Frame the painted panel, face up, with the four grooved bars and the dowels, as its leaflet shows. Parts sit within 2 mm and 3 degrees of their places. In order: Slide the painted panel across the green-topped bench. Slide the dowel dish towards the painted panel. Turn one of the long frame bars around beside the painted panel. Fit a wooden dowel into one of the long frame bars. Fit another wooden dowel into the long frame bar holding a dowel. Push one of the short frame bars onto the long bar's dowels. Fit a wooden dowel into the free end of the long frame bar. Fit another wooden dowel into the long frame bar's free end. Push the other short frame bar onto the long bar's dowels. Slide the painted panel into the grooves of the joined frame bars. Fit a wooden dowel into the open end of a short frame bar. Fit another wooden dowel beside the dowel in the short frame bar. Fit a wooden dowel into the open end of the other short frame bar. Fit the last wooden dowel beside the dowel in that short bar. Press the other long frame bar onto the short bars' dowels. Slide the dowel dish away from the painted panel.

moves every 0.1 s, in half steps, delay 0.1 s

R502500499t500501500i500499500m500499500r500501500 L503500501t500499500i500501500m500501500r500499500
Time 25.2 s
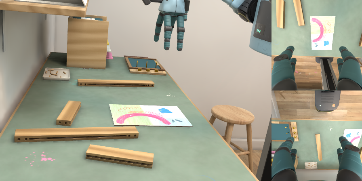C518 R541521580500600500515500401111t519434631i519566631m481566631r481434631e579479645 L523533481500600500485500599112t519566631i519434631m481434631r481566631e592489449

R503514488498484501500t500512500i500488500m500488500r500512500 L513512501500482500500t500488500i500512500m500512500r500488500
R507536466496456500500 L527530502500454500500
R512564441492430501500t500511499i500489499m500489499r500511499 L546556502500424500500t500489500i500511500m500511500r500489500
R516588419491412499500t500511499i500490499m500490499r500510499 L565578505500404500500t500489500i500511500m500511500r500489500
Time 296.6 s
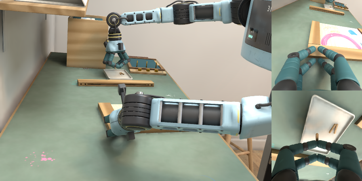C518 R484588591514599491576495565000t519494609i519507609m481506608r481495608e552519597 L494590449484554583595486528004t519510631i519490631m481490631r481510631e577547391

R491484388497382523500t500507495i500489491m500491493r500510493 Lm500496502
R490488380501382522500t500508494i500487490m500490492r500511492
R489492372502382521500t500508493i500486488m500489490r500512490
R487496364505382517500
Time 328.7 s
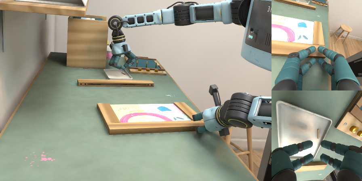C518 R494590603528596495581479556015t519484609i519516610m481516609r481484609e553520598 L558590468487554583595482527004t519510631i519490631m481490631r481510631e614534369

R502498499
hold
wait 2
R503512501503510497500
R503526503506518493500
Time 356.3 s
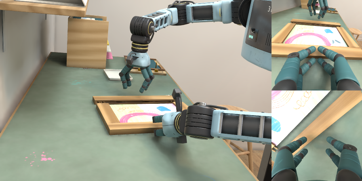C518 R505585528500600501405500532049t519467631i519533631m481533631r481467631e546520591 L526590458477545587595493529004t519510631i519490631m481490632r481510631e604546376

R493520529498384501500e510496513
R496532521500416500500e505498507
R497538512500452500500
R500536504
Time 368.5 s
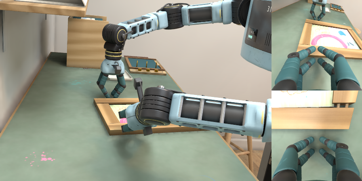C518 R481593523501600500404501470012t519486631i519514631m481514631r481486631e538522575 L502585447484553583595485528004t519510631i519490631m481489632r481510631e587545383

R442498471 L443530498
R465498478 L464526507
L481518510
L493512509
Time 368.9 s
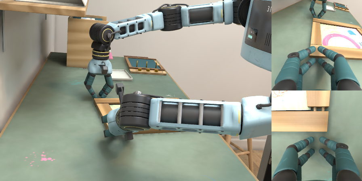C518 R471593518500600500404500470012t519486631i519514631m481514631r481486631e534522561 L492589447483553583595485529004t519510631i519490631m481489632r481510631e577547391

L499510507
L502508506
hold
hold
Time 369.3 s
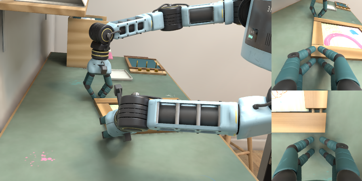C518 R471593518500600500405500470012t519486631i519514631m481514631r481486631e534522560 L491590447482554582595486529004t519510631i519490631m481490631r481510631e576547392

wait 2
R505500496
R507500491
R508500488 L502504506
R507500486 L501504508
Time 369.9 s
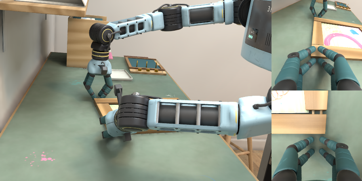C518 R471593517500600500405500470012t519486631i519514631m481514631r481486631e534523560 L491590447482554582595486529004t519510631i519490631m481490631r481510631e576547392

R507500486 L500504511
R507500486 L499504513
R507498486 L499504513m500498501
R508498483 L498504516r500501501
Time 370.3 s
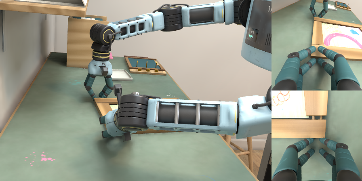C518 R472593515500600500404500471012t518486631i519514631m481514631r481486631e534523559 L491590448482554582595486529004t519510631i519490631m481491630r481510630e576547392

R508498479i500499500 L497504519m500497501
R509500476 L497504523m500497502
R510500472 L498504525m500496502
R512500471499498498500i500499500 L496504526r500501502
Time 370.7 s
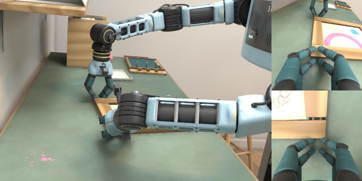C518 R472593514499600501404500471012t518486631i519515631m481514631r481486631e534523558 L491590448483555582595486529004t519510631i519490631m481491630r481510630e575547393

R512500471 L497504528
hold
Rt502499501i500498500 Lm500495503
Lr500501503
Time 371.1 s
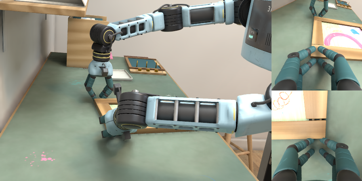C518 R472593514500600502404500472012t517486631i519515631m481514631r481486631e534523557 L491590448483556581595486529004t519510631i519490631m481491630r481510630e575546393

hold
Rt503499500 Lm500495503
Lm500495503r500502503
Ri500497500 Lm500494503
hold
Ri500497499 Lr500503503
Rt503499500
R511500474
R512500471 L495504528r500504503
Rt503499500 Lm500493504
R511500469 L494504531
Lr500504504
Ri500497499
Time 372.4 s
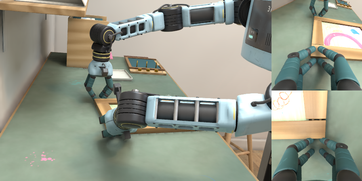C518 R472593514500600502404500472012t518486631i519514631m481514631r481486631e533523557 L491590448483556581595486529004t519510631i519490631m481491631r481509631e575546392

Lm500492504
R512500471 Lm500491503r500505503
Rt504499500 L494506531
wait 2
Lm500490503
hold
Lm500490504r500506504
Lm500490504
Rt504500500
Lm500489504
Lr500507504
hold
Rt503500500
Lm500488504
hold
Lr500508504
hold
L494506533m500487504r500508505
hold
R511500469 Lr500509505
hold
